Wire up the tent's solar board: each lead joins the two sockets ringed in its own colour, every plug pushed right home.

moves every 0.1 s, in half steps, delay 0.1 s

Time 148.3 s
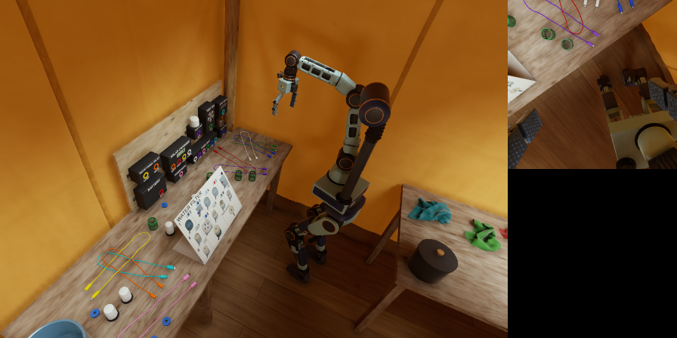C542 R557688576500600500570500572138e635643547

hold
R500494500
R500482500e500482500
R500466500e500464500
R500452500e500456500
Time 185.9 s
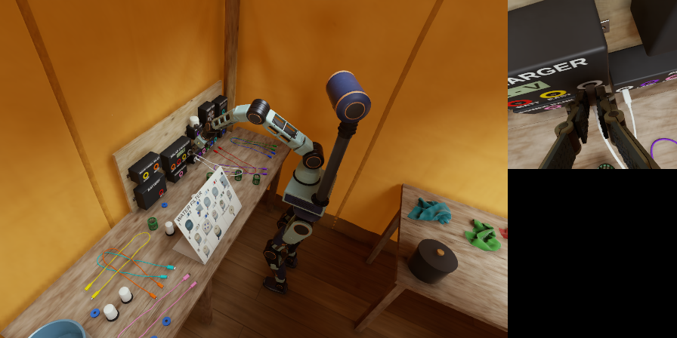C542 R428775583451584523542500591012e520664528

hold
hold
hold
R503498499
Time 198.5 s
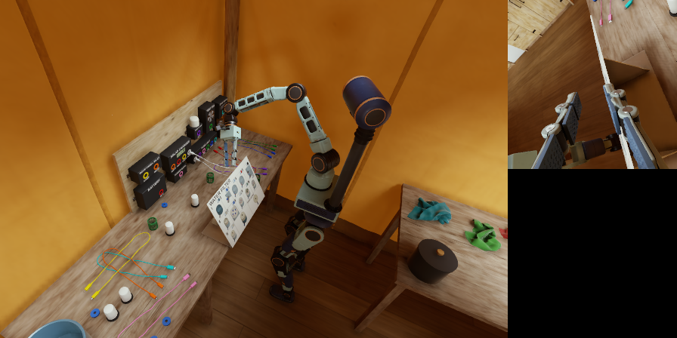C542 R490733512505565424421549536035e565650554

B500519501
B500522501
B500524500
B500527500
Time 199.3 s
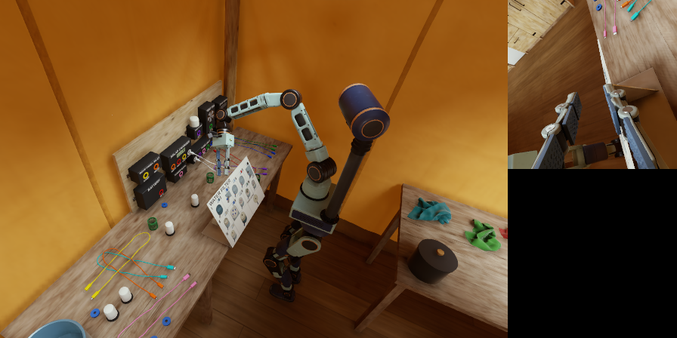C542 R481732494505565424421549536035e556650536

B500537500
B500538501
B500538501
B500538500
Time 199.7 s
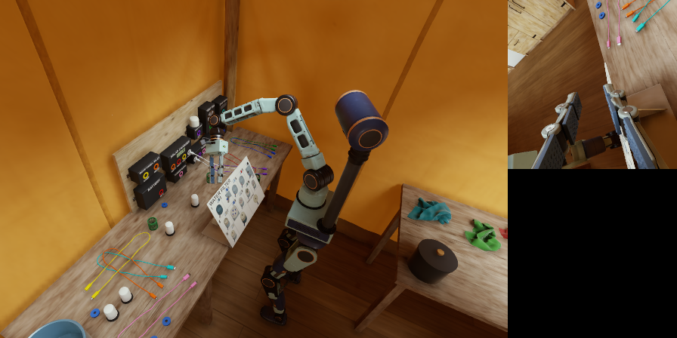C542 R475732479506565424421549536035e549650521

B500539500
B500539501
B501539501
B501538501
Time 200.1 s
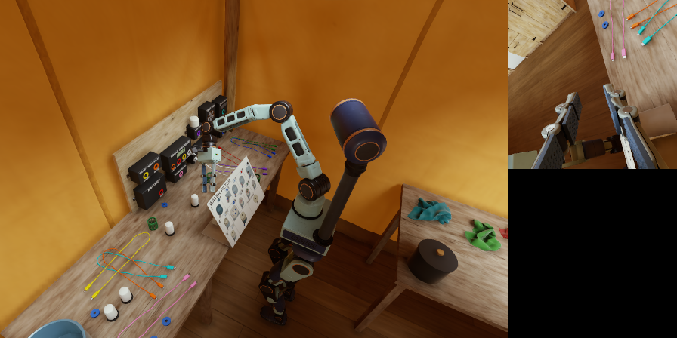C542 R468733463506565424421549536035e542650506

B500538500
B500536500
B500535500
B500534501
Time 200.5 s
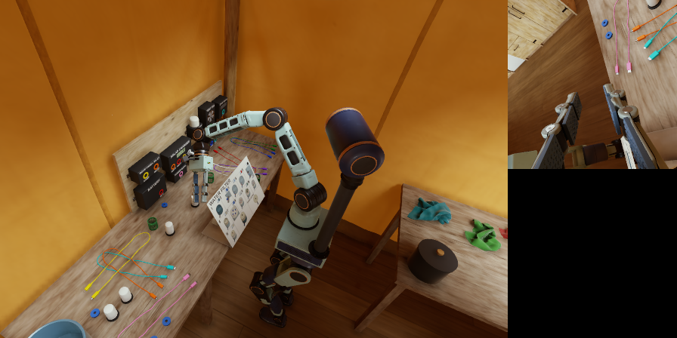C542 R461732448506565424421549536035e535650491

B500532501
B500530501
B500527500
B500525500
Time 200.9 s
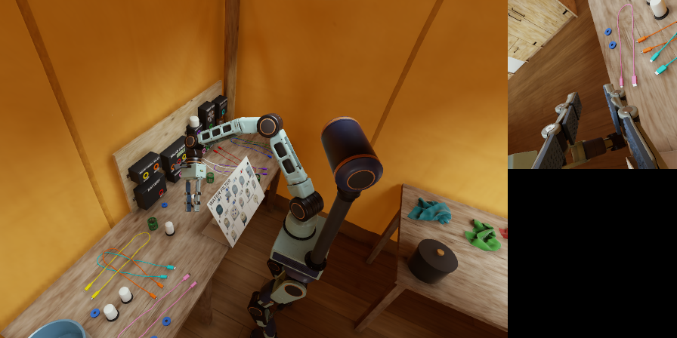C542 R455733435506565424421549536035e529650478

B500522500
B500520500
B501517500
B501514501
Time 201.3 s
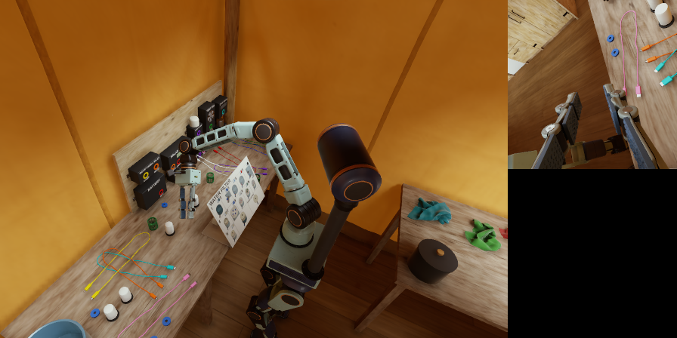C542 R451733426506565424421549536035e525650469

B500510501
B500507500
B500504500
hold
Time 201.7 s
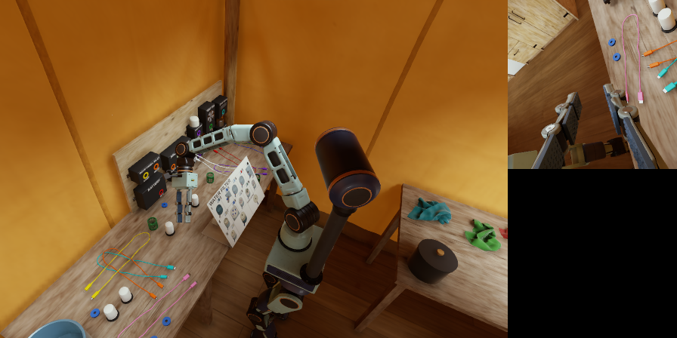C542 R449732421506565424421549536035e523650464

hold
hold
hold
R501502498501502498500
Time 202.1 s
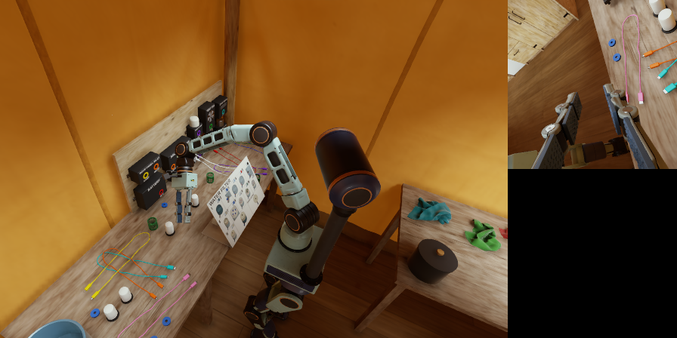C542 R449732421506565424421549536035e523650464

R501506496500504494500
R500510494502504488500
R499516491503506484500
R499520489505510480500
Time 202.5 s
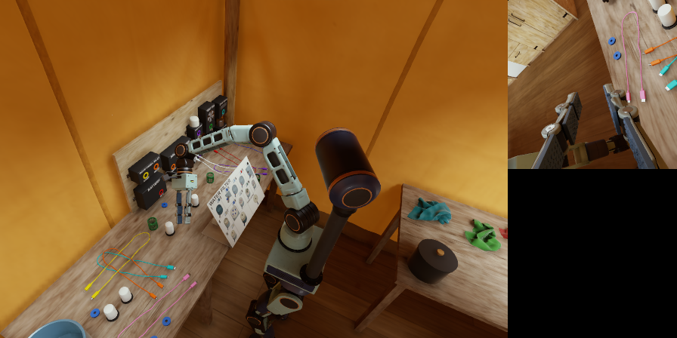C542 R449734420507565424424553538035e522650463

R502524488507514475500
R503526484508516471500
R504532482509518467500
R505536480511520463500e467510474
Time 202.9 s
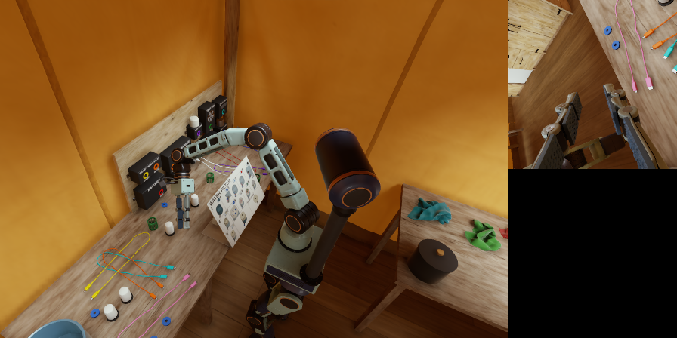C542 R449739418512566426439564547035e518652461

R507538481514522458500e464510469
R508540477518524455500e463512466
R508544477520526454500e464514464
R510546476523528453500e463514460
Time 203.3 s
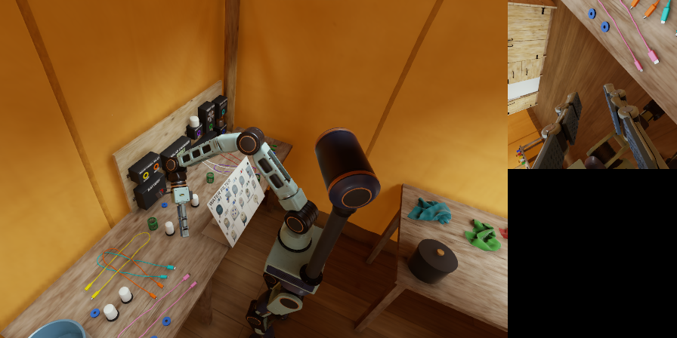C542 R450747413521569430469572562035e510654455

R512546477527530452500e464514456
R514548477532532452500e464514450
R514548477536532451500e464516445
R514548477540536452500e464516439
